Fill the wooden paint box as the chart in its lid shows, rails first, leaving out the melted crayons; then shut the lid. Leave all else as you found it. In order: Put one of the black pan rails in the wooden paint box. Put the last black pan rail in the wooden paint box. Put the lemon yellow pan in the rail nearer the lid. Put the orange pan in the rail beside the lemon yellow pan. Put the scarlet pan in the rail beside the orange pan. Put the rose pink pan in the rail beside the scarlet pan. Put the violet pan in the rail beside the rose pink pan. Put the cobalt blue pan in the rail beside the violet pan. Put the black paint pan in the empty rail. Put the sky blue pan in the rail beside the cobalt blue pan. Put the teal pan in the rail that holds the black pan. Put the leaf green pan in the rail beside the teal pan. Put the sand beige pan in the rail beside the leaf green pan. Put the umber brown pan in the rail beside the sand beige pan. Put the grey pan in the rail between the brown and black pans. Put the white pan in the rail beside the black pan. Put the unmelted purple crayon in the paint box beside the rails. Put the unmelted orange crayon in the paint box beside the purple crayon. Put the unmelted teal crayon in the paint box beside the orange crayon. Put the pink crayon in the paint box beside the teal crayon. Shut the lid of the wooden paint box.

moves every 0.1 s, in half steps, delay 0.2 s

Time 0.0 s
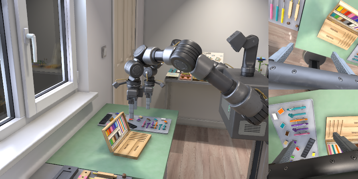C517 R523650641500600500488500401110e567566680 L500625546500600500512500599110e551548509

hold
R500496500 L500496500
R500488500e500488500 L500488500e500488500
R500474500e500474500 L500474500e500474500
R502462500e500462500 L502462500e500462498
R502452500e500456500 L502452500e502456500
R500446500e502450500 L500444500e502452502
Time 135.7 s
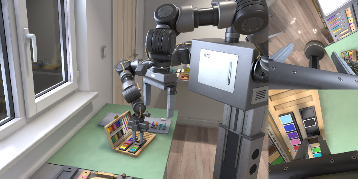C517 R506684583500600500590500457030e486593636 L521583447500600500446500584110e584506451

R502502500
R504506500
R504508500
R502510500
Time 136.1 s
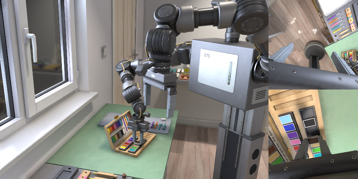C517 R507685583500600500590500456030e486593636 L521583447500600500446500584110e584506451

R500510500
R500510500
R500508500
R502506500
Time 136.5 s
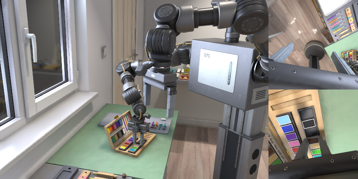C517 R507687583500600500590500457030e487594636 L521583447500600500446500584110e584506451

hold
R500500500
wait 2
R500500500500500500511
R500498500
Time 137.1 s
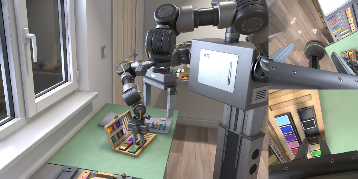C517 R507688583500600500590500457030e487595636 L521583447500600500446500584110e584506451

hold
hold
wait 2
R500494500
R500486500
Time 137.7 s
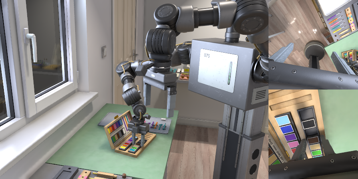C517 R507687583500600500590500457041e487595636 L521583447500600500446500584110e584506451

R504474512500502500500
R509462532500510500500e497468524
R518464557500518500500e500456546
R525476583500528500500e515460576
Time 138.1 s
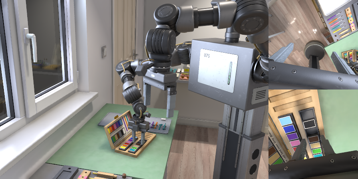C517 R507684584500600500590500456041e487593637 L521583447500600500446500584110e584506451

R530490603500532500500e533470599
R532496611500536498500e552478614
R532498611500536498500e562476618
R530500609500534500500
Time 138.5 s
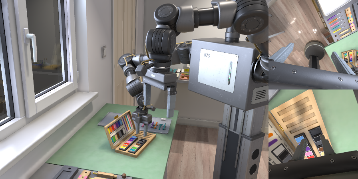C517 R512680601500600500579500439041e489586650 L521583447500600500446500584110e584506451

R528500611500534500500
R520500611500536500500
R512498612500536500500
R498500612500536500500
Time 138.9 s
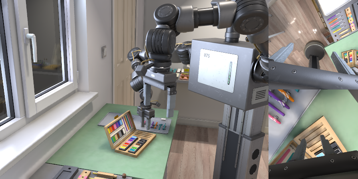C517 R518679624500600500562500421041e503579674 L521583447500600500446500584110e584506451

R484500611500534500500
R472500607500534500500
R462498603500534500500
R454498602500536500500
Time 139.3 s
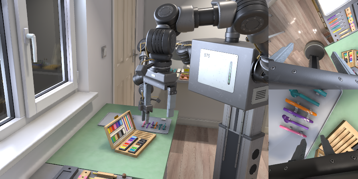C517 R517680647500600500540500408041e518566689 L521583447500600500446500584110e584506451

R450500602500536500500
R449500600500534500500e524482513
R449502598500534500500e520492511
R451504596500534500500
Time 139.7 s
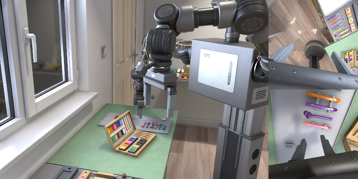C517 R508679667500600500516500401041e526557694 L521583447500600500446500584110e584506451

R459514583502530500500
R468528563502522500500
R479532539500514502500
R491528518
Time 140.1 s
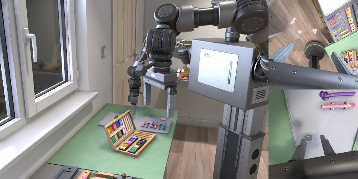C517 R499681686501600500494500400041e528556695 L521583447500600500446500584110e584506451

R496518506
R500508500502500500500
hold
hold
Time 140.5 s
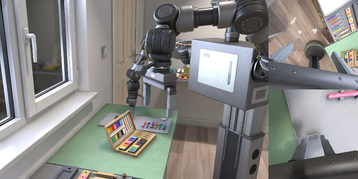C517 R497687690500600499490499401041e525560693 L521583447500600500446500584110e584506451

R500498500
hold
hold
R500514500
R500526502
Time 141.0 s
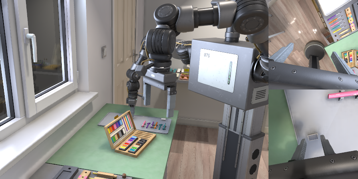C517 R497686690500600500490500401041e525560693 L521583447500600500446500584110e584506451

R500526502
R500518500
hold
hold
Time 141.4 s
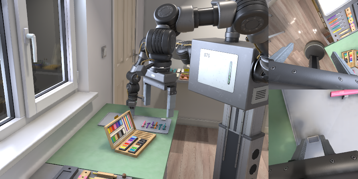C517 R497691690500600500490500401041e522563692 L521583447500600500446500584110e584506451

hold
R500500500500500500487
R500500500
hold
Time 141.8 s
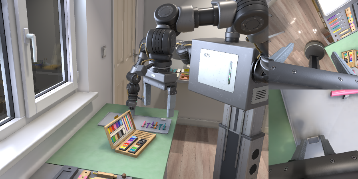C517 R497691690500600500490500401041e522564692 L521583447500600500446500584110e584506451

hold
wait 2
R500494500500500500497
R500484500
R504466492500498500500
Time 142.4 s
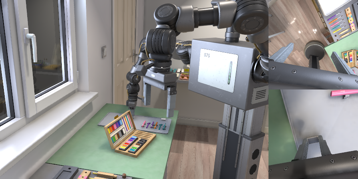C517 R497691690500600500490500401030e522564691 L521583447500600500446500584110e584506451

R511446480500494500500
R524444455500484500500
R539458427500472500500
R549478404500464500500
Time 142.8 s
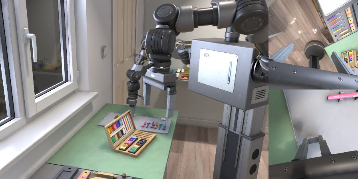C517 R498685688500600500491500400030e525559694 L520583447500600500446500584110e584506451

R554492394500462500500
R554500392498462500500
R554500392498460498500
R552500390500460498500
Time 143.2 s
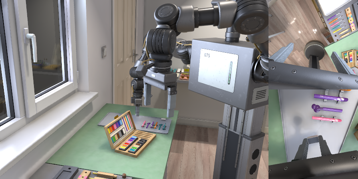C517 R507679671500600501514501401030e528556695 L521583447500600500446500584110e584506451

R546500386500460500500
R534500385500462500500
R520500381500462500500
R506502382500460500500
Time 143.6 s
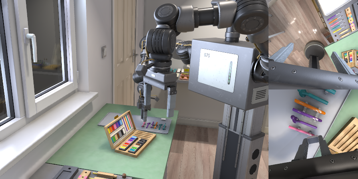C517 R517679648500600500541500409030e521563691 L521583447500600500446500584110e584506451

R492502382500460500500e415570407
R480500383500462500500e414560393
R472498381500460500500
R472500385500462498500
